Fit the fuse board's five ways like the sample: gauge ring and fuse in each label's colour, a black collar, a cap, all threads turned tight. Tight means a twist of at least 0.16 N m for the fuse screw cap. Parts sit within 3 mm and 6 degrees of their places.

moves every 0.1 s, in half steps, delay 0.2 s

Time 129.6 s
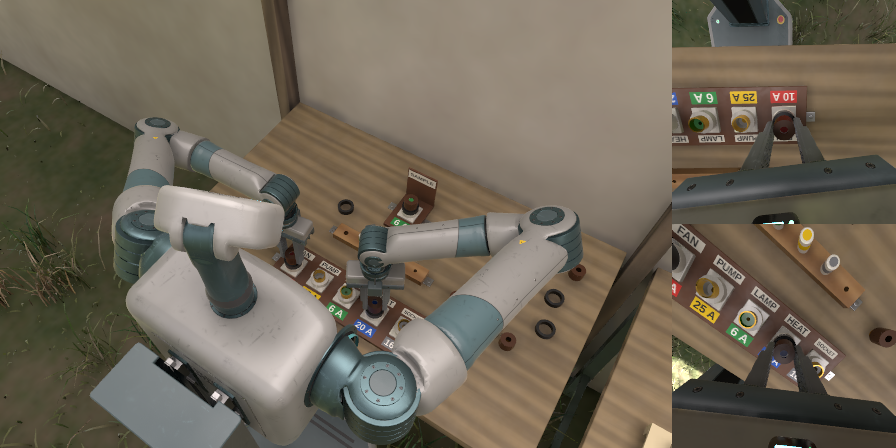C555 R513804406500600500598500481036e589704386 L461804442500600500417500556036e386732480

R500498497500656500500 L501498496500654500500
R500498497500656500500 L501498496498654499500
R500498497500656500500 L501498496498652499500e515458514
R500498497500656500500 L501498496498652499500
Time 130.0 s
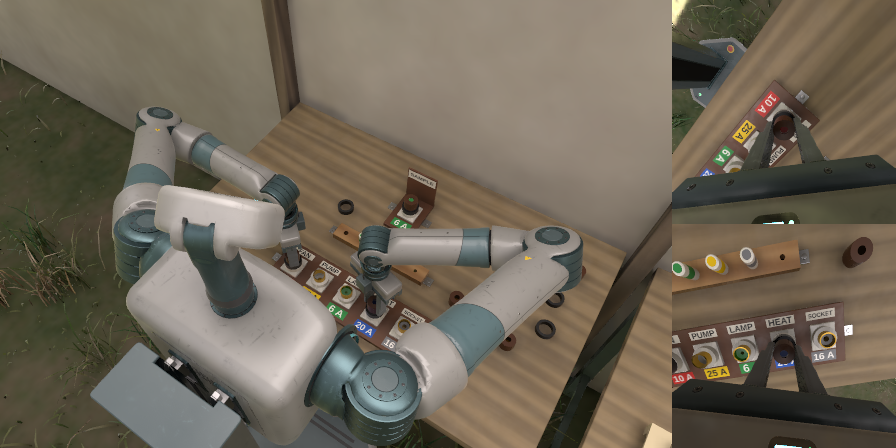C555 R513804406500600499560499420036e591714381 L461804442500600500475500597036e388726482

R500498497500656500500 L501498496500654500500
R500498497500656500500e500554474 L502498494500654500500
R500498497500656500500 L502498494500654500500
R500498497500656500500 L502498494498654499500
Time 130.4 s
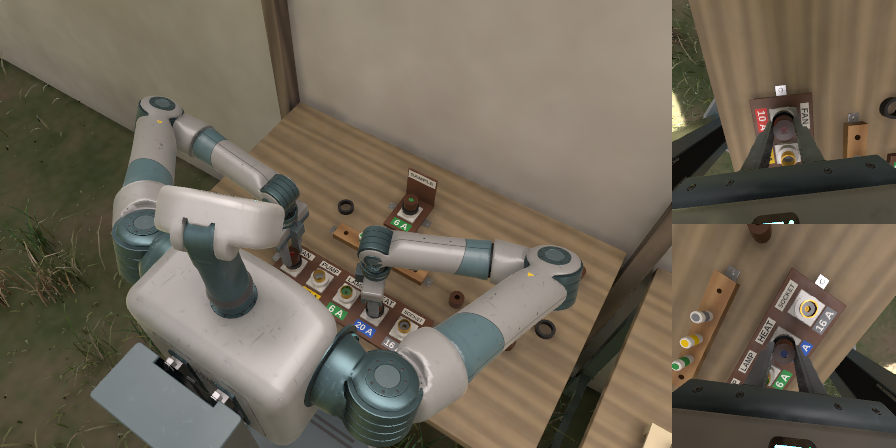C555 R513804406500600500480499402036e592724377 L461804442500600500555500584036e390720485

R500498497500656500500 L502498494498654499500e523458510
R500498497500656500500 L502498494500654500500
R500498497500658500500 L502498494500654500500
R500498497500658500500 L502498494500654500500
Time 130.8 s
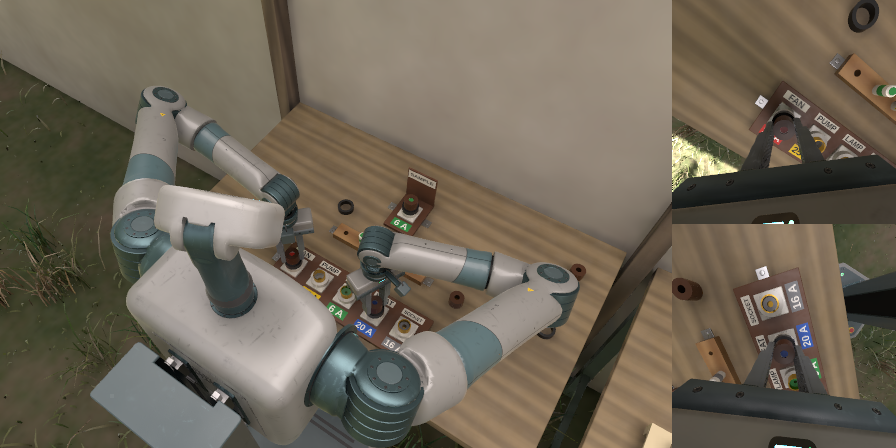C555 R513804406500600500408500460036e591733373 L461804442500600500600500505036e392714486

R500498497500656500500e484558475 L502498494500654500500
R500498497500656500500 L499498494500654500500
R500498497500656500500 L499498494500654500500
R500498497500656500500 L499498494500654500500e533454506
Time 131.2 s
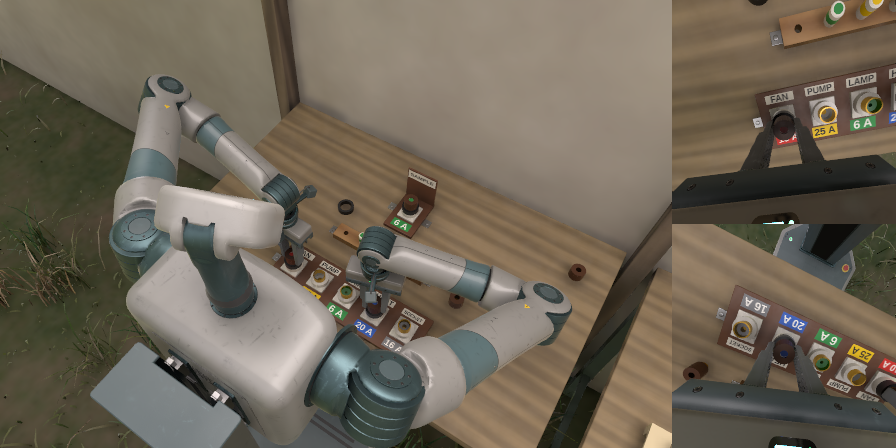C555 R513805406500600500410500543036e589743368 L461804442500600500571500429036e396708488

R500498497500656500500 L499498494500654500500
R500498497500656500500e470560474 L501498496500652500500
R500498497500636500500 L501498496500634500500
R500498497500608500500 L501498496500606500500
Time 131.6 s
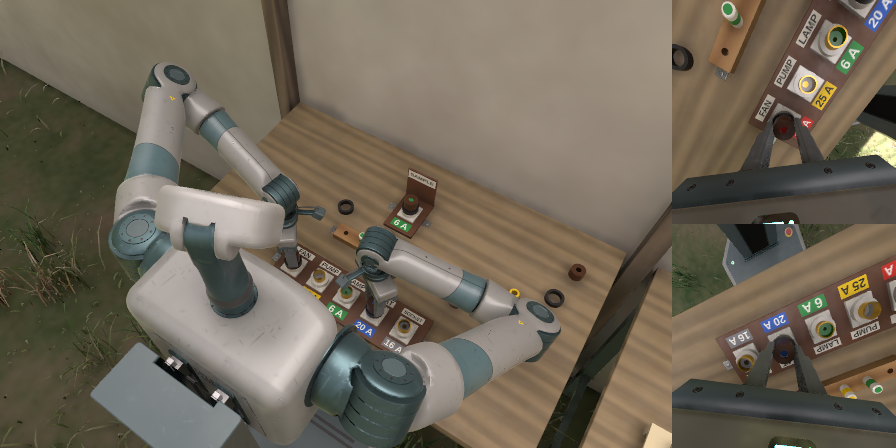C555 R513805406500600500472500596036e585753364 L461805442500600500495500400036e401701489

R500498497500570500500 L501498496500570500500
hold
R500498497500518500500
hold
